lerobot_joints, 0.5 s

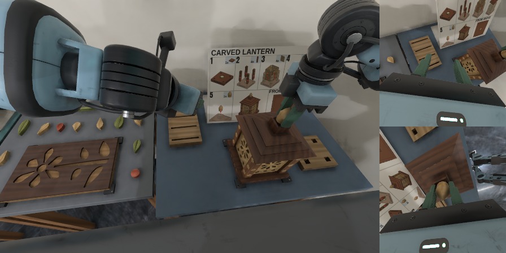R joints 115 62 -79 122 -82 101 164, 404 -286 246, -1 -1 -100, -98 22 1, 30. L joints 133 22 -101 122 -121 61 79, 464 -42 280, 58 -42 -70, -58 -81 0, 55. Torso joints 445. Base. Head -7 52. Camera 166 -9 551, 61 -7 -79, -12 -99 0
{"right_j1.pos": 114.6, "right_j2.pos": 62.1, "right_j3.pos": -79.0, "right_j4.pos": 122.2, "right_j5.pos": -81.8, "right_j6.pos": 101.2, "right_j7.pos": 163.8, "right_grip.pos": 27, "left_j1.pos": 132.5, "left_j2.pos": 21.5, "left_j3.pos": -101.2, "left_j4.pos": 122.4, "left_j5.pos": -121.3, "left_j6.pos": 61.0, "left_j7.pos": 79.1, "left_grip.pos": 50, "t1.pos": 444.9, "forward.pos": 0.0, "left.pos": 0.0, "turn_left.pos": 0.0, "pan.pos": -7.0, "tilt.pos": 52.0}

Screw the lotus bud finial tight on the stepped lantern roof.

{"right_j1.pos": 113.1, "right_j2.pos": 62.1, "right_j3.pos": -77.6, "right_j4.pos": 121.9, "right_j5.pos": -81.8, "right_j6.pos": 101.5, "right_j7.pos": 106.4, "right_grip.pos": 38, "left_j1.pos": 132.3, "left_j2.pos": 21.5, "left_j3.pos": -101.3, "left_j4.pos": 122.4, "left_j5.pos": -121.4, "left_j6.pos": 60.9, "left_j7.pos": 79.2, "left_grip.pos": 50, "t1.pos": 445.7, "forward.pos": -0.2, "left.pos": 0.0, "turn_left.pos": 0.0, "pan.pos": -6.9, "tilt.pos": 52.0}
